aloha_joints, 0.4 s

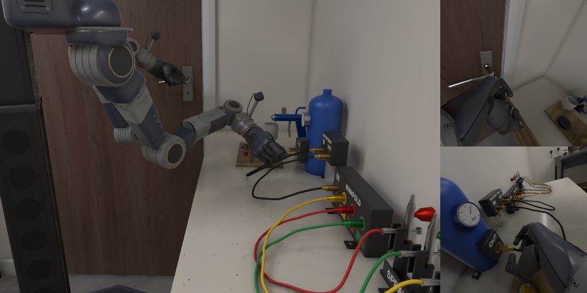R joints -35 40 9 57 -69 -100 154, 595 -153 845, 72 -37 -59, -46 -89 -1, 9, tips 17 29 106, 18 64 108, 6 43 74, -10 40 66, -22 39 59. L joints 19 27 19 139 23 -114 42, 413 291 1022, 52 -48 -71, -68 -73 0, 17, tips 17 -24 106, 17 -69 108, 7 -43 74, -10 -40 67, -21 -39 60. Torso joints 523. Base. Camera 9 -975 1179, 39 87 -29, 91 -40 0
[0.339, 0.468, 0.329, 2.423, 0.404, -1.994, 0.736, 0.18, 0.017, -0.024, 0.106, 0.017, -0.069, 0.108, 0.007, -0.043, 0.074, -0.010, -0.040, 0.067, -0.021, -0.039, 0.060, -0.611, 0.703, 0.166, 0.992, -1.197, -1.738, 2.693, 0.10, 0.017, 0.029, 0.106, 0.018, 0.064, 0.108, 0.006, 0.043, 0.074, -0.010, 0.040, 0.066, -0.022, 0.039, 0.059, 0.523, 0.000, 0.000, 0.000]

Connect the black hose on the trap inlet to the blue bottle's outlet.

[0.339, 0.468, 0.328, 2.423, 0.404, -1.994, 0.736, 0.18, 0.017, -0.024, 0.106, 0.017, -0.069, 0.108, 0.007, -0.043, 0.075, -0.010, -0.040, 0.067, -0.021, -0.039, 0.060, -0.610, 0.708, 0.165, 0.979, -1.202, -1.747, 2.696, 0.02, 0.017, 0.034, 0.106, 0.018, 0.059, 0.108, 0.006, 0.043, 0.073, -0.011, 0.040, 0.067, -0.022, 0.039, 0.059, 0.523, 0.000, 0.000, 0.000]
